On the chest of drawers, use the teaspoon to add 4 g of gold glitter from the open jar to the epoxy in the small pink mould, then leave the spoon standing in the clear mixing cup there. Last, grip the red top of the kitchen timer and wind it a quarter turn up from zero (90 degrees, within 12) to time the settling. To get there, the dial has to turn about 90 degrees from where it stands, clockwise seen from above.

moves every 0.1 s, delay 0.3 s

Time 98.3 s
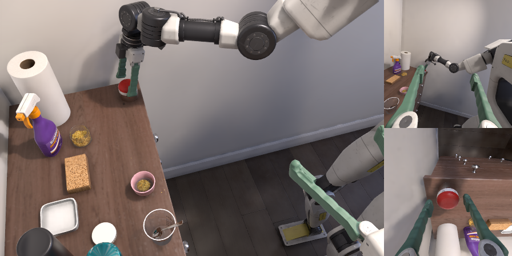C554 R441714451476596487547500412082e541651438 L550606319468507594593486533124e643626219

R500500500500500500460
R500500500500500500460
R501500500500500500460
R501500500500500500460
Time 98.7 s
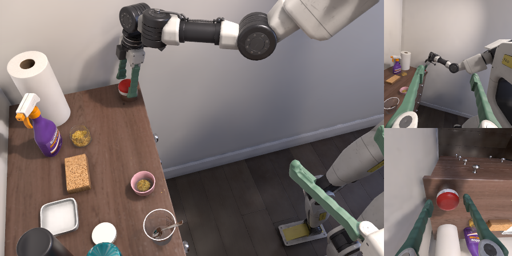C554 R441715451476596487547500412082e541651438 L550606319468507594593486533124e643626219

R500500500500500500460
R500500500500500500490
R500500500500500500490
R500500500500500500490
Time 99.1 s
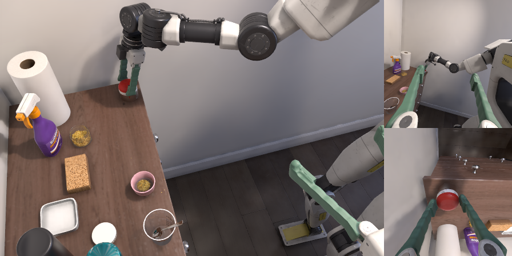C554 R442715451475596487547500412061e541652438 L550606319468507594593486533124e643626219

hold
hold
hold
hold
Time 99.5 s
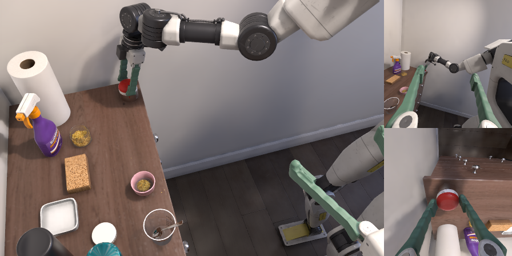C554 R442715451475596487547500412060e541652438 L549606319468507594593486533124e643626219

hold
R500502500
R500504500
R500505500
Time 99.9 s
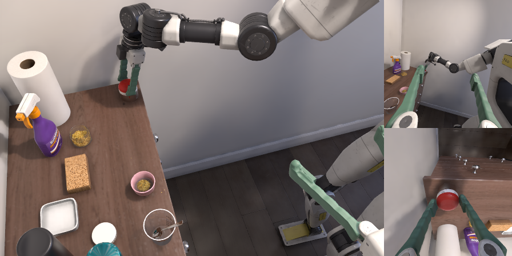C554 R442715451475596487547500412060e541652438 L550606319468507594593486533124e643626219

R500505500500502500500
R499505500500506500500
R499506500500510500500
R499505500500513500500
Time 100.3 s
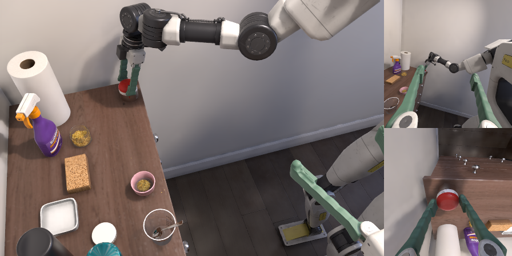C554 R442715451475596487547500412060e541651438 L550606319468507594593486533124e643626219

R499505501500516500500
R499505501500518500500
R499504501500518500500
R499504501500518500500
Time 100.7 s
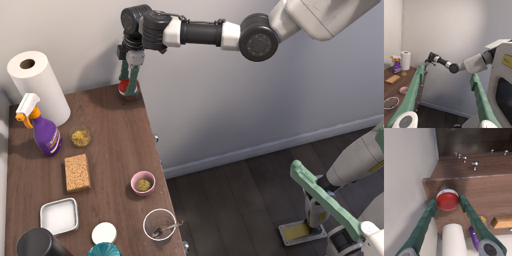C554 R441715452474596491534500406060e541652437 L550606319468507594593486533124e643626219

R500504501500518500500
R500504501500518500500
R500505501500518500500
R500505501500518500500
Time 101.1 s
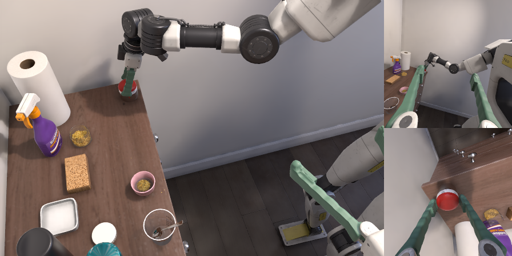C554 R441715452472596497511500401060e541651435 L550606319468507594593486533124e643626219

R500505501500518500500
R500505501500518500500
R500506501500518499500
R500505501500518499500
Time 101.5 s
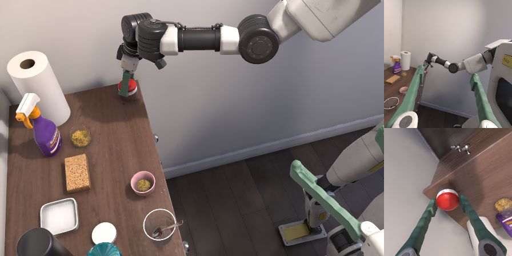C554 R441715452472596506481500402060e539649432 L550606319468507594593486533124e643626219

R501505501500518500500
R501506501500518500500
R501506501500519500500
R501506501499519500500
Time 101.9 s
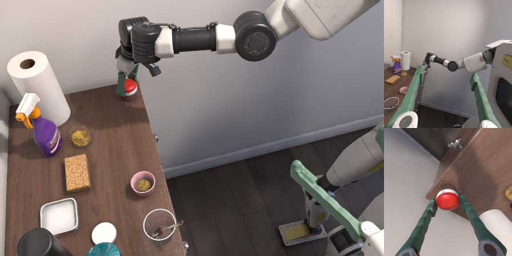C554 R441715452475596513455500411060e536644429 L550606319468507594593486533124e643626219

R501506501499518499500
R501506501499518499500
R501506501499518500500
R501506501499518500500
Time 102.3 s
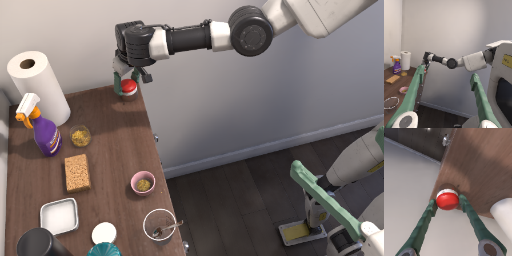C554 R441715453479596520432500427060e532638427 L550606319468507594593486533124e643626219

R501506501499516500500
R501506501499513500500
R501507501499509500500
hold
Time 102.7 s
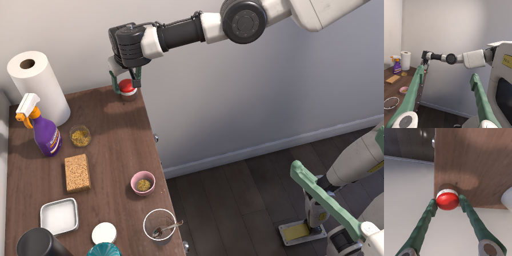C554 R442715453485596525415500448060e526628428 L550606318468507594593486533124e643626219

hold
R499501500500500500500
hold
hold
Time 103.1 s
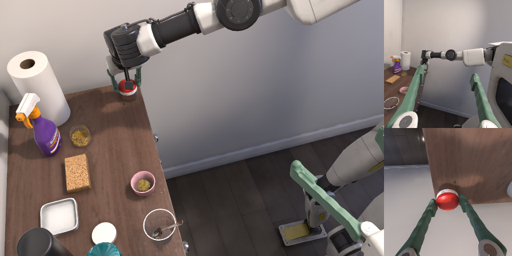C554 R442715453488596526408500460060e523622430 L550606319468507594593486533124e643626219

hold
R500501500500500500522
hold
hold
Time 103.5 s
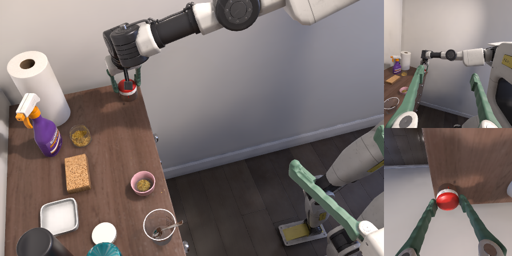C554 R441715453488596526409500460060e523622430 L549606319468507594593486533124e643626219

hold
hold
hold
R502496500499501500500
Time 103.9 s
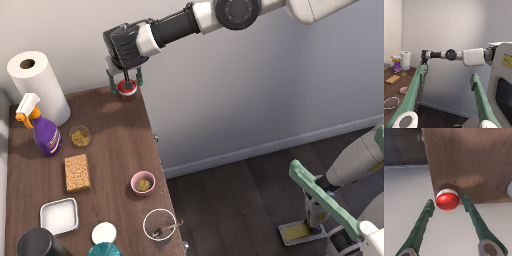C554 R441715453488596526408500460082e523622430 L549606319468507594593486533124e643626219

R502491500
R501482500
R501473499
R502465497
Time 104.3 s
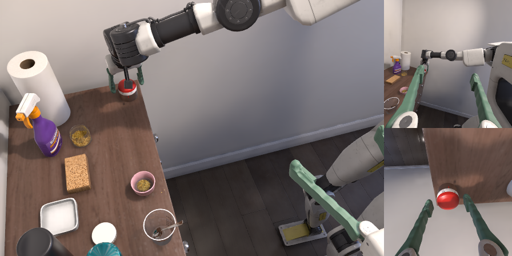C554 R442714453488596525408499460082e523622430 L549606319468507594593486533124e643626219

R503464496
R502475497
R502487498
R501492500
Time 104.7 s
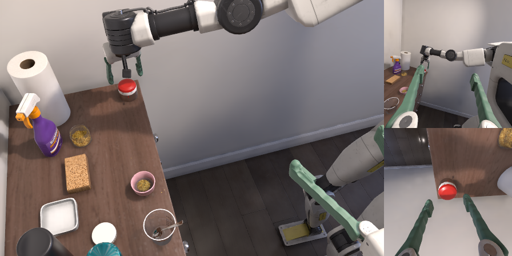C554 R442703452488596525408499460082e524622427 L549606319468507595593486533124e643626219

R500491500e499499503
R501492500e501505505
R500492500e502509507
R498491501e502512512
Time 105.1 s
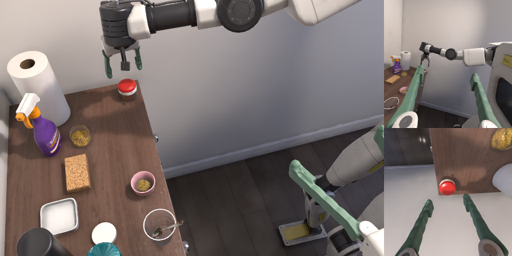C554 R442694451488596525408499460082e523619425 L549606319468507594593486533124e643626219

R500493500e503515515
R501493498e504515517
R502491497e503512520
R502492497e502507516
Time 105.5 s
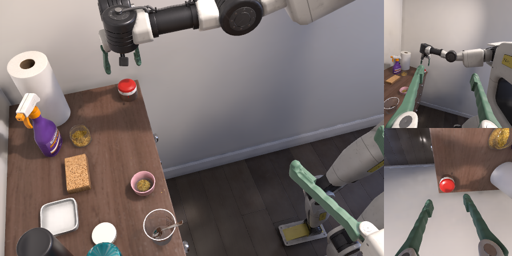C554 R442691451488596526408500461082e524622429 L550606319468507594593486533124e643626219

Re501504508
hold
hold
hold
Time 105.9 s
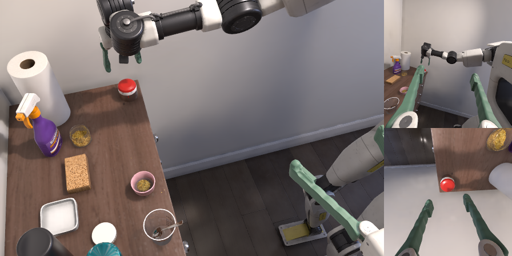C554 R443687450489596526408500461082e525627436 L550606319468507594593486533124e643626219

hold
hold
hold
R500500500
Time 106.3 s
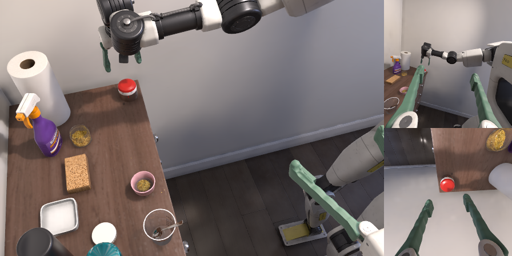C554 R443687450489596526408500461082e525628436 L549606319468507594593486533124e643626219

hold
hold
hold
hold
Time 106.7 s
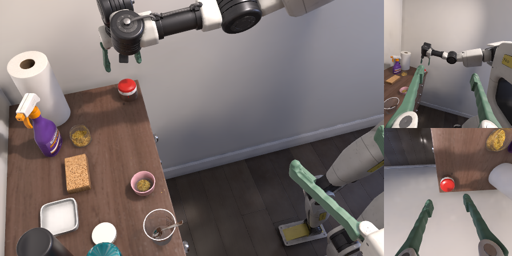C554 R443687450489596526408500461082e525628436 L549606319468507594593486533124e643626219

done
